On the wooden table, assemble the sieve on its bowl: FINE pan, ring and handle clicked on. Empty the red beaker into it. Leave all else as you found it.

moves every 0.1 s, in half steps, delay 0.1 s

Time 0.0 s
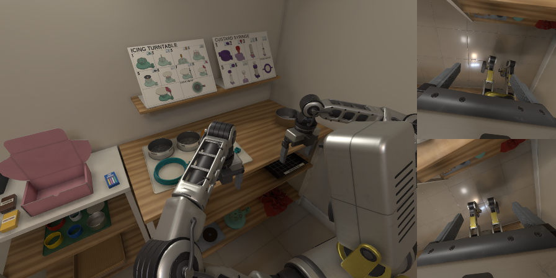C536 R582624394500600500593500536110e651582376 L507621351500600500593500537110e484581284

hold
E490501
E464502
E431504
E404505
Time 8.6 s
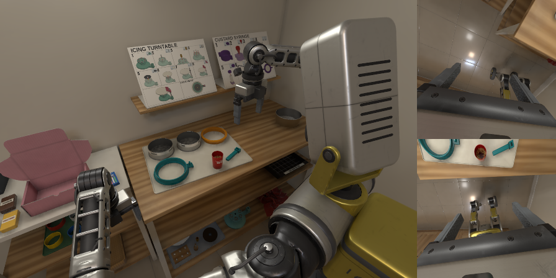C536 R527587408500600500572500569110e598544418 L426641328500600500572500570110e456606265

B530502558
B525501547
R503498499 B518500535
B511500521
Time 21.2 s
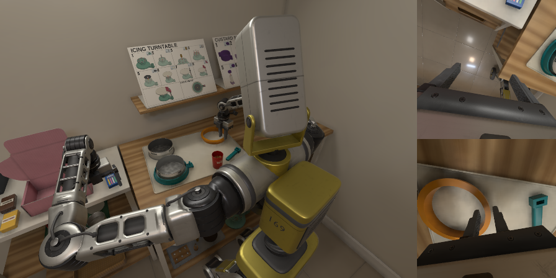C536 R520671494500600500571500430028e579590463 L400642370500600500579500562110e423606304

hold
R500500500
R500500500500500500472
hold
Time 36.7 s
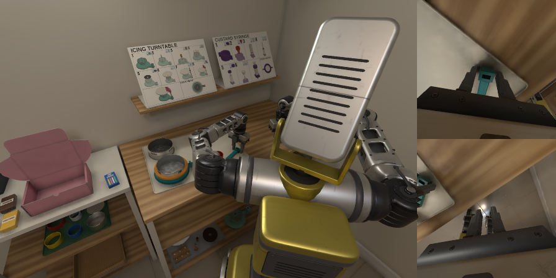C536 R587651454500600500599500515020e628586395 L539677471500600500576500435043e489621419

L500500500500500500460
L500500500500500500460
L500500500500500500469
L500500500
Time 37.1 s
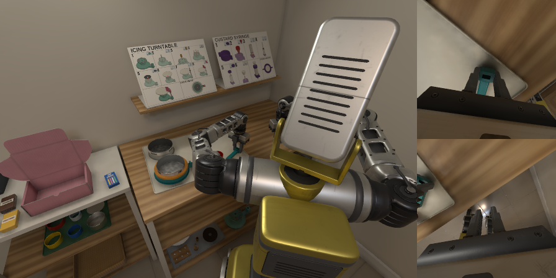C536 R587651454500600500599500515020e628586395 L539677471500600500576500435030e489622419

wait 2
L500472500
L500442500e493472508
L496414498500494500500e487458509
L486404495498486501500
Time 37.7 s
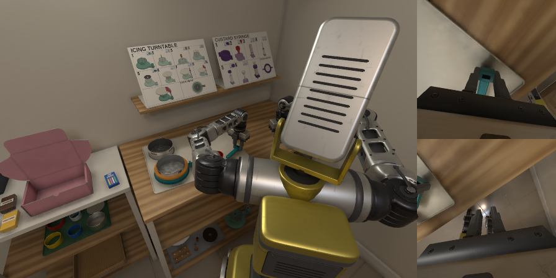C536 R587651454500600500599500515020e628586395 L539672471500600500576500435030e488619420

L467418485500462500500
L448444476500438500500
L432470471498422501500
L426488467497414500500
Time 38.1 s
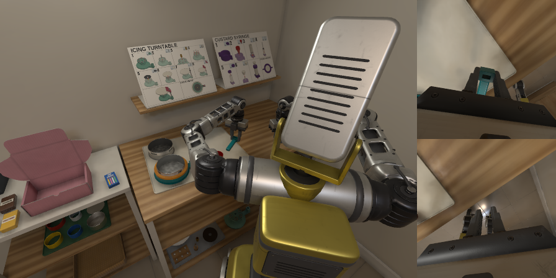C536 R587651454500600500599500515020e628586395 L531654467500600501593500464030e477613418

L425500466500412500500
L425502466500412500500e430506465
L425502466500410500500e433502462
L425500466497410500500e435500458
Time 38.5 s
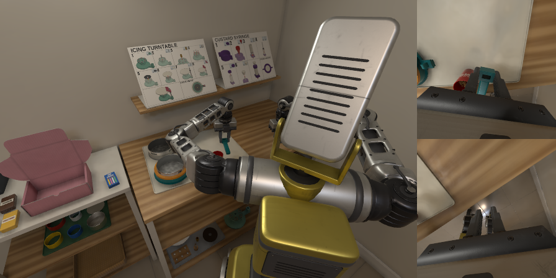C536 R587651454500600500599500515020e628587395 L515653460500600501596500528030e462615410

L425500466497410500500e438496456
L426500467500410500500
L426500467500412500500
L425500466500412500500
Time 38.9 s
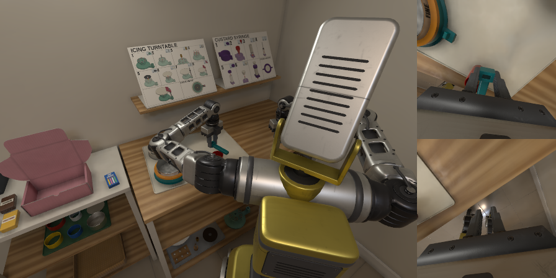C536 R587651454500600500599500515020e628587395 L501653453500600500564500576030e451614403

L424500467500410500500
L426500467498410501500
L426500467498414501500
L433502470500420500500
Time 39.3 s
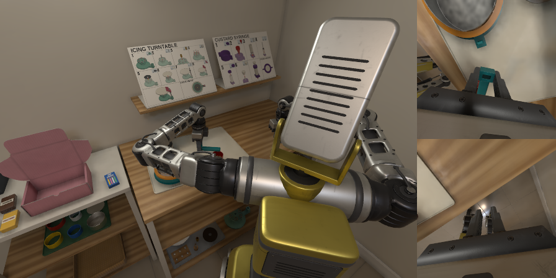C536 R587651454500600500599500515020e628587395 L483653445500600500496500600030e438610388

L452514478500442500500
L473524487500466500500
L488522494500486500500
L494510499500496500500
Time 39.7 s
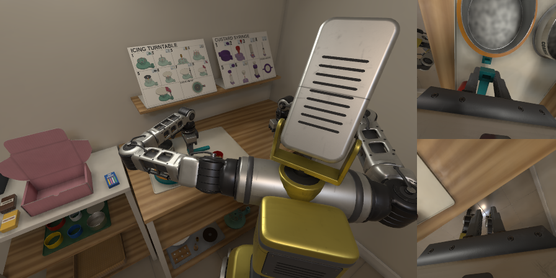C536 R587651454500600500599500515020e628587395 L474656441500600500461500592030e434607381

hold
L500500500500500500500
hold
hold
L500510500
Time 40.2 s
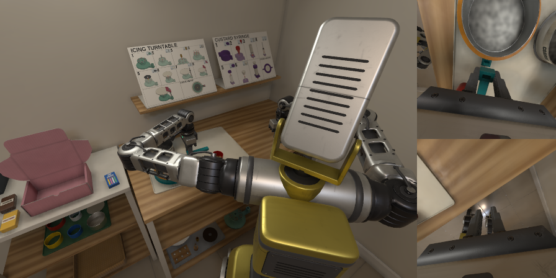C536 R587651454500600500599500515020e628587395 L473657441500600500459500591030e434606381

L498522501
L498534501
L500538500
L502538499
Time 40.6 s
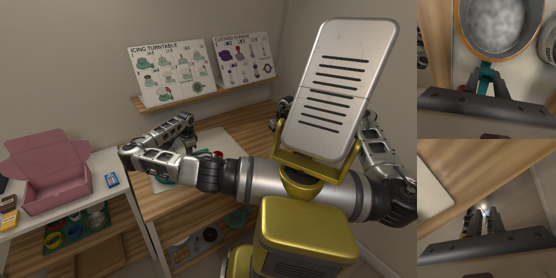C536 R587651454500600500599500515020e628587395 L473663441500600500459500591030e434608381

L500534500
L500528500
L500522500
L500520500
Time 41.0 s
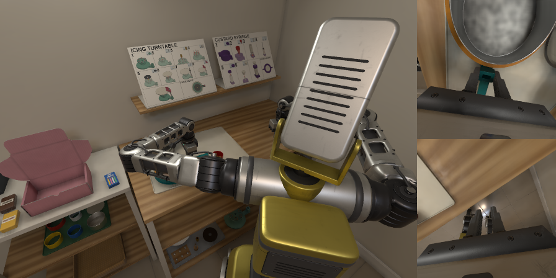C536 R587651454500600500599500515020e628587395 L473669441500600500459500591030e434609381

L500518500
L500510500
hold
hold
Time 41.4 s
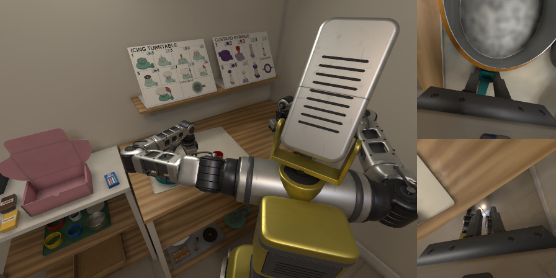C536 R587651454500600500599500515020e628587395 L473672441500600500459500591030e434610381

L500506500
L500514500
L500516500
L500522500
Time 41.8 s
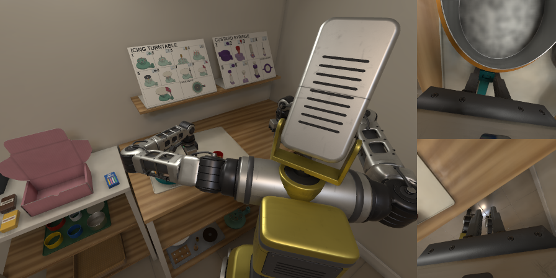C536 R587650454500600500599500515020e628586395 L473673441500600500459500591030e434610381

L499528498
L500530500
L500518500
L500502500
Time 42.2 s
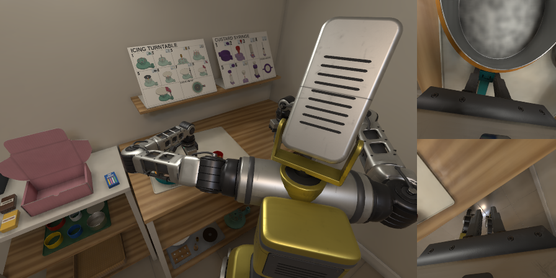C536 R588650453500600500599500515020e628586395 L473673441500600500459500591030e434610381

L500486500
L500470500
L499462498
L499468498
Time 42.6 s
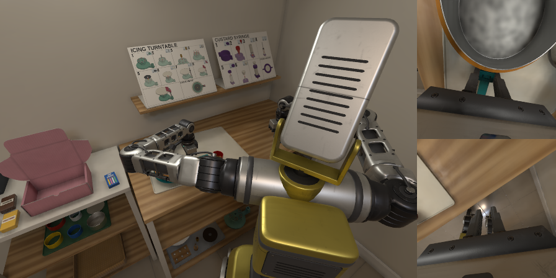C536 R587651454500600500599500515020e628587395 L473670441500600500459500591030e434609381

L500478500
hold
L500496500
hold
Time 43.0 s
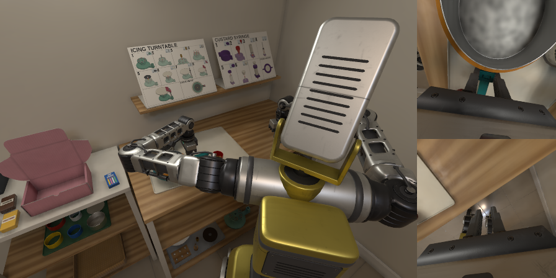C536 R587651454500600500599500515020e628586395 L473666441500600500459500591030e434608380

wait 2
L500478500
L500456500
L500436500
L500428500498500501500
